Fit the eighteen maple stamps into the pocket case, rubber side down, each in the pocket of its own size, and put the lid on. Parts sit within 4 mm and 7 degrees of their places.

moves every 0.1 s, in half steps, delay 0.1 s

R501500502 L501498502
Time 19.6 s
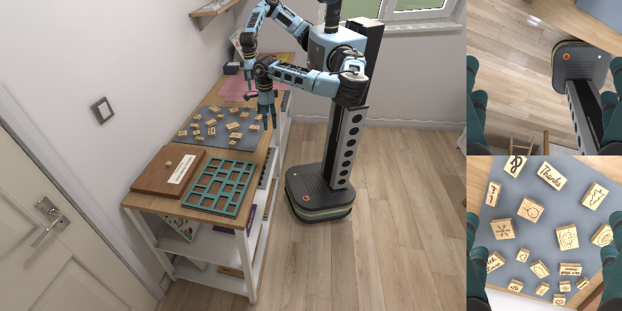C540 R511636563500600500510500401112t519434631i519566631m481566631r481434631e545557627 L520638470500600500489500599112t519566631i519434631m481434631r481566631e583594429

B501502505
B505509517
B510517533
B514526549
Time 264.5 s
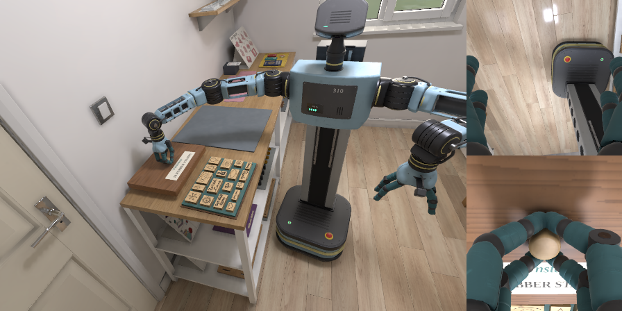C540 R399676466500600500530500595000t519496631i519506631m481505631r481495630e465614507 L605651360500600500412500547112t519566631i519434631m481434631r481566631e676608389

R580470462
R598482455
R609492451500502500500
R614494448
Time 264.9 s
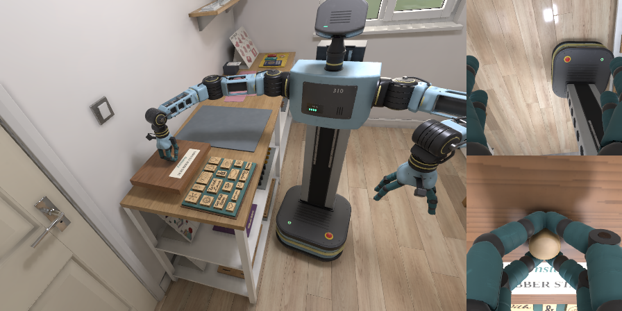C540 R411671459499600500531500595000t519496631i519506631m481505631r481495630e466614515 L605651360500600500412500547112t519566631i519434631m481434631r481566631e676608389

R616496447499504498500
R616496447
R615498446499504498500
R615498446e500494494 Le498500501
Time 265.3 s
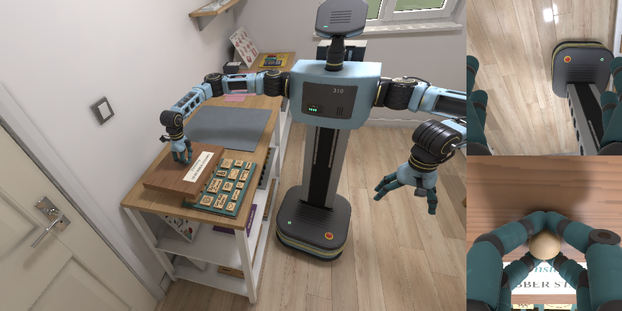C540 R427671452499600500532500595000t519496631i519506631m481505631r481495630e466614518 L606651360500600500412500547112t519566631i519434631m481434631r481566631e676608389

R615498446e497492487
R614498448500502498500
R609498451
R602498454500504498500
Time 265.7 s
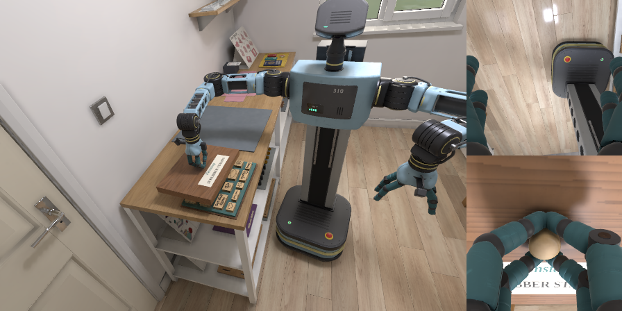C540 R444671443499600500533500594000t519496631i519506631m481505631r481495630e466613517 L606651360500600500412500547112t519566631i519434631m481434631r481566631e676608389

R593500457
R579506464
R555518477
R532530487
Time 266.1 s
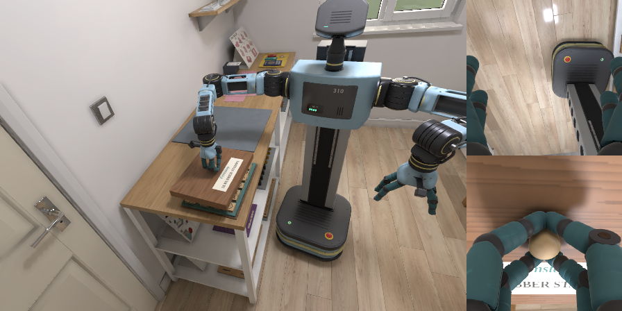C540 R461672436499600500535500594000t519496631i519506631m481504631r481495630e465613512 L606651360500600500412500547112t519566631i519434631m481434631r481566631e676608389

R514532495
R504526499
R502516500
hold
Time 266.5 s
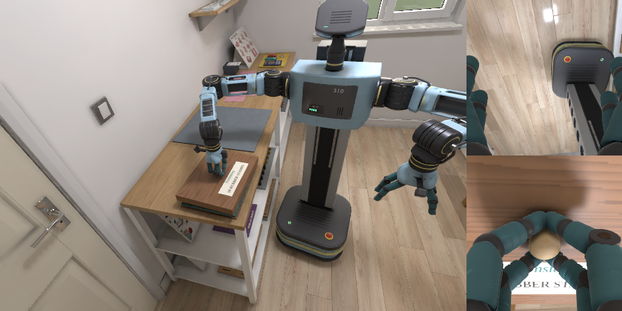C540 R463677434500600501535500594000t519496631i519506631m481505631r481495630e465614511 L606651360500600500412500547112t519566631i519434631m481434631r481566631e676608389

hold
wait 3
R501496502
R501496504
hold
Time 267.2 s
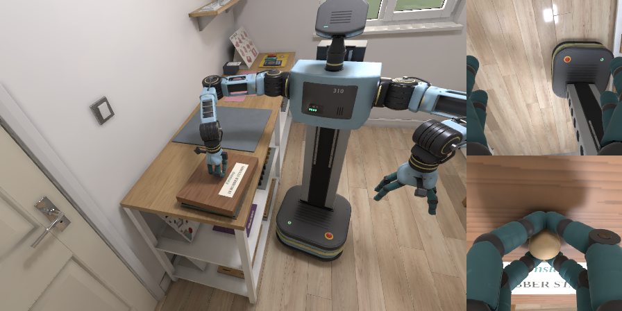C540 R463678434500600500535500594000t519496631i519506631m481505631r481495630e465614511 L606651360500600500412500547112t519566631i519434631m481434631r481566631e676608389

hold
hold
R502500500501496496500
R502502500503492495500
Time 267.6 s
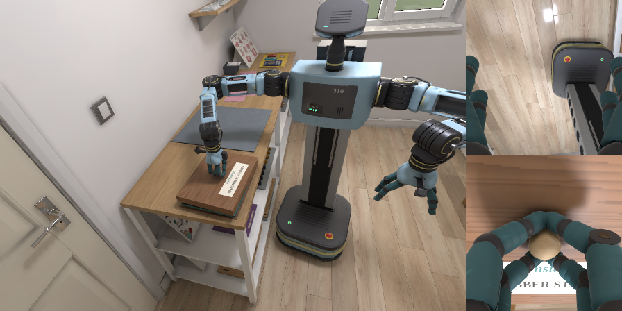C540 R463678435500600500535500594000t519496631i519506631m481505631r481495630e465614511 L606651360500600500412500547112t519566631i519434631m481434631r481566631e676608389

R502506500
R502508500
R502512500
R502514500
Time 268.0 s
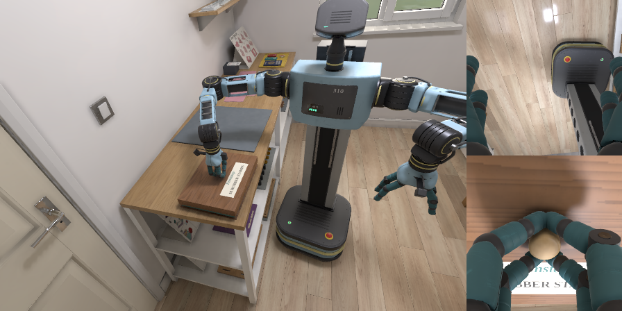C540 R463679434502600502532497595000t519496631i519506631m481504631r481495630e465614510 L606651360500600500412500547112t519566631i519434631m481434631r481566631e676608389

R501514502
R501514502
R501512502
R501512502
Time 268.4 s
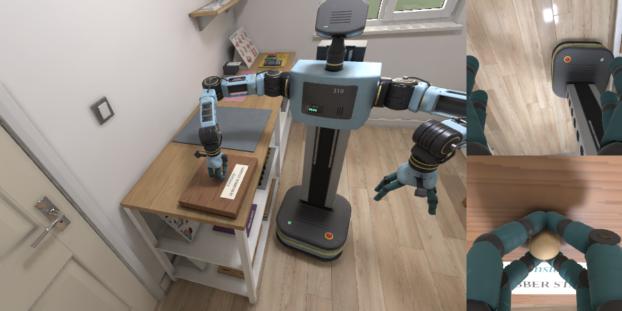C540 R463682434502600502532497595000t519496631i519506631m481504631r481495630e465615509 L606651360500600500412500547112t519566631i519434631m481434631r481566631e676608389

hold
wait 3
R502502500t499516490i500474483m500474482r500525484
Rt499499497i500494494m500494494r500505495
Rt499482501i500518500m500519500r500481501
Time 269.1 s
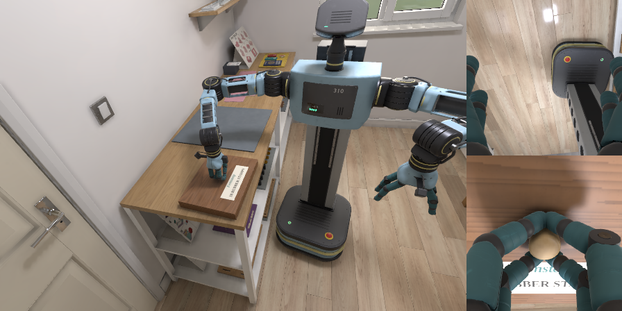C540 R463683435502600502532497595000t519496630i519506631m481505631r481494630e465615509 L606651360500600500412500547112t519566631i519434631m481434631r481566631e676608389

Rt500477502i500527501m500528501r500473501
Rt500473502i500527502m500527502r500474502
Rt500476500i500516500m500516500r500479500
Rt500481499r500486499
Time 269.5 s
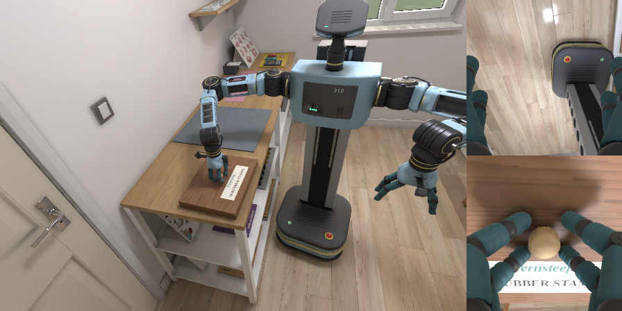C540 R463683435502600502532498595033t519477631i519527631m481526632r481474631e465615509 L606651360500600500412500547112t519566631i519434631m481434631r481566631e676608389

Rt500487499i500502500r500490499
R500502502
Rt500504500i500494499m500494499r500505500
Rt500515500i500483497m500483497r500520498
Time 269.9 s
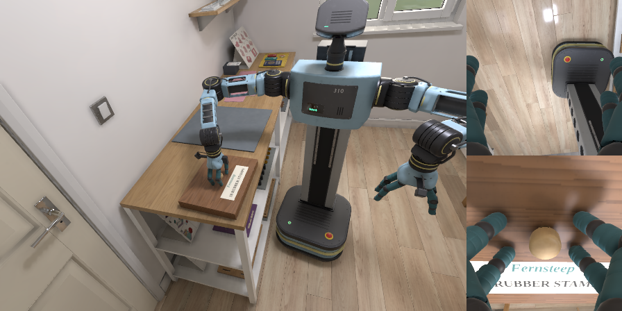C540 R463683434502600502532498595059t519459630i519533631m481533631r481461630e465615509 L606651360500600500412500547112t519566631i519434631m481434631r481566631e676608389

Rt500524497i500472492m500472492r500532493
Rt500524496i500473491m500474491r500532491
Rt500495501i500514502m500514502r500489502
Ri500525505m500524505r500479505
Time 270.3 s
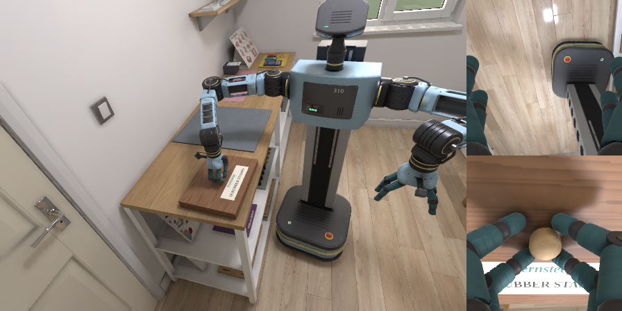C540 R463684435502600502532498595010t519482627i519509625m481508625r481491625e465615509 L606651360500600500412500547112t519566631i519434631m481434631r481566631e676608389

Rt500486503i500528506m500527506r500474506
Rt500491502i500512502m500512502r500489502
Rt500493501i500503500
Ri500499500m500499500
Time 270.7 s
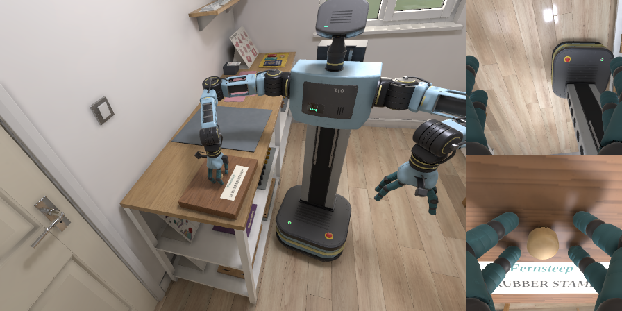C540 R463683435502600502532498595049t519469631i519535631m481533631r481467631e465615509 L606651360500600500412500547112t519566631i519434631m481434631r481566631e676608389

Rt500494501m500499500
R500494500i500499500
R500480500
R500460502
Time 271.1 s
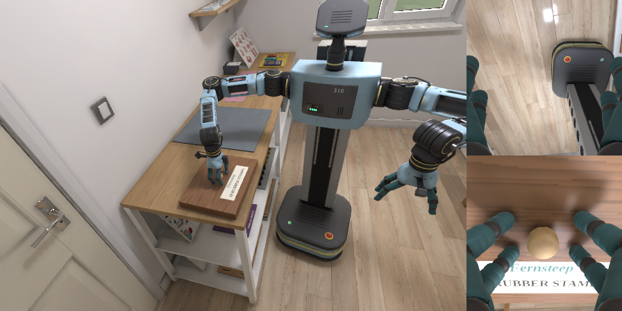C540 R463683435502600502532498595054t519464632i519534631m481533631r481467631e465615509 L606651360500600500412500547112t519566631i519434631m481434631r481566631e676608389

R503440505t500502500
R510424511t500504500
R520410519
R531406531
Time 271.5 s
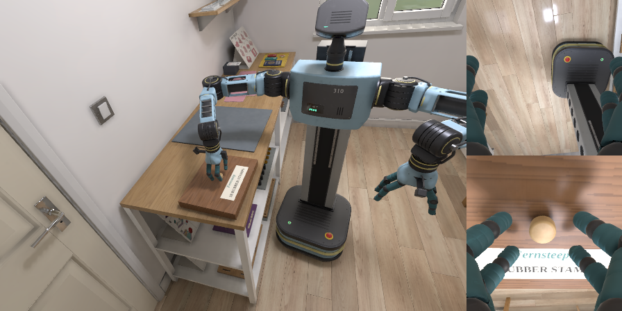C540 R463675435502600501532498595053t519465632i519533631m481533631r481467631e465614511 L606651360500600500412500547112t519566631i519434631m481434631r481566631e676608389

R541408541t500501499
R548416545
R548428547
R543440542
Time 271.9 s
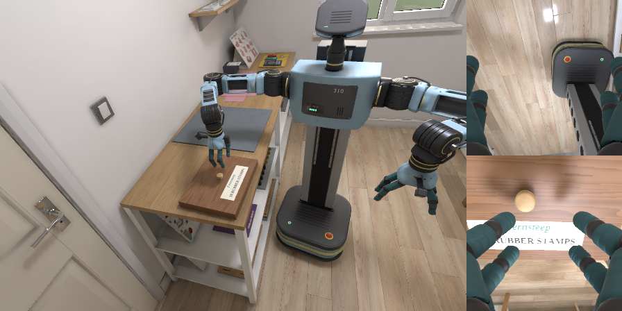C540 R469661440502600501532498595050t519467631i519533631m481533631r481467631e466612516 L606651360500600500412500547112t519566631i519434631m481434631r481566631e676608389

R535450534
R525466525
R517480515
R508492508
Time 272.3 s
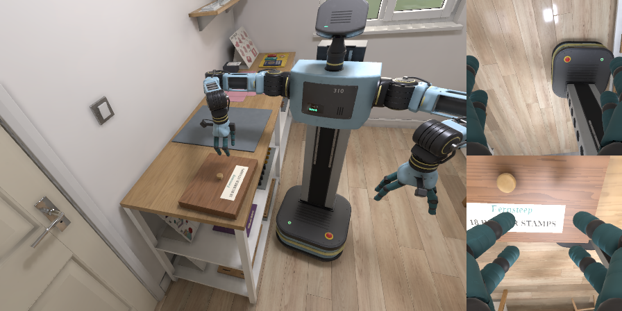C540 R475652446502600501532498595050t519467631i519533631m481533631r481467631e467611520 L606651360500600500412500547112t519566631i519434631m481434631r481566631e676608389

hold
R501498502
hold
hold
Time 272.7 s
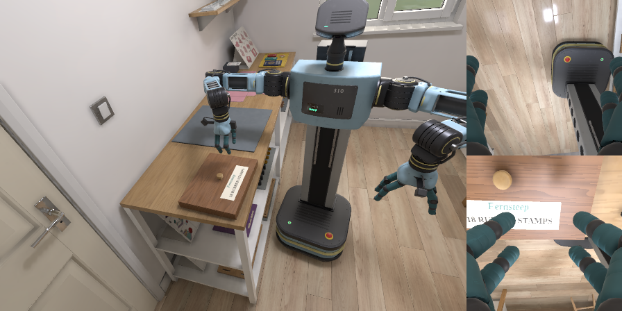C540 R476651447502600502532498595050t519467631i519533631m481533631r481467631e467611521 L606651360500600500412500547112t519566631i519434631m481434631r481566631e676608389

hold
hold
hold
hold
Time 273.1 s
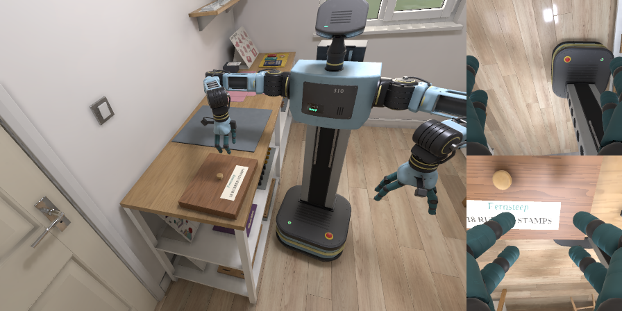C540 R476651447502600502532497595050t519467631i519533631m481533631r481467631e467611521 L606651360500600500412500547112t519566631i519434631m481434631r481566631e676608389

hold
hold
hold
hold
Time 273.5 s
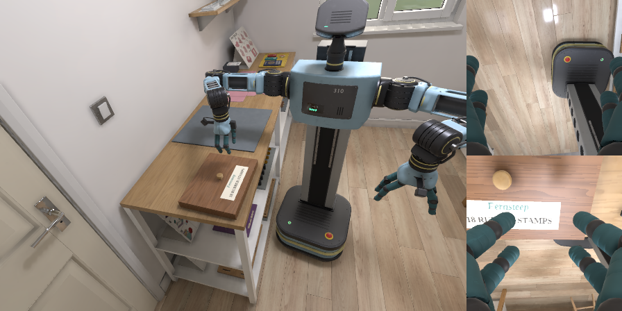C540 R476651447502600502532497595050t519467631i519533631m481533631r481467631e467611521 L606651360500600500412500547112t519566631i519434631m481434631r481566631e676608389

done
